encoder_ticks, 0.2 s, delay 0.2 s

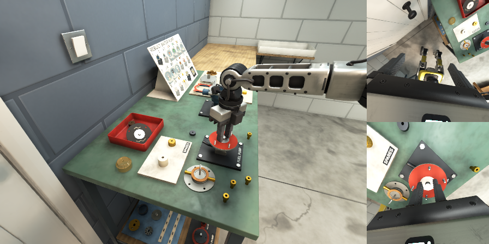R joints 98 61 -108 93 -86 79 21, 462 -348 78, 0 0 -100, 16 -99 0, 26. L joints 157 22 -124 77 -32 104 -137, 380 136 457, 0 0 -100, 0 -100 0, 110. Torso joints 430. Base. Head -25 36. Camera 119 -37 459, 73 -34 -59, -42 -91 0
3168,2746,816,3104,1064,2949,2290,26,3829,2295,635,2923,1678,3235,494,110,430,0,0,2048,1763,2458

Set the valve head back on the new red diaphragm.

3201,2751,834,3156,1074,2991,2336,26,3829,2295,635,2923,1678,3235,494,110,430,0,0,2048,1764,2457
